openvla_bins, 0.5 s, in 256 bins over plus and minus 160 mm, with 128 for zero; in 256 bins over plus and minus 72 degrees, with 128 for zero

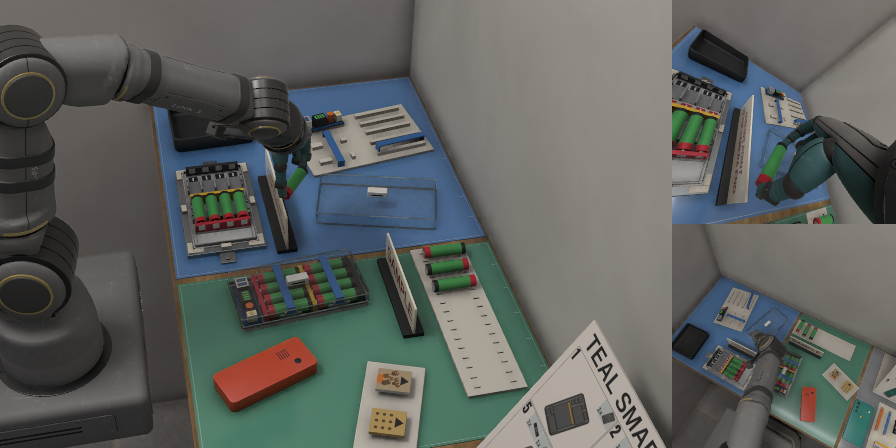R -62 -70 1492, -1 76 65, 40 -60 70, 39, tips 13 4 104, 13 75 105, 6 37 55. Base. Camera 1043, 1 -75 -66

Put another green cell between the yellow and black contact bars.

50 110 177 129 99 102 79 129 128 128 128 128 128 128 129 127 128 128 128
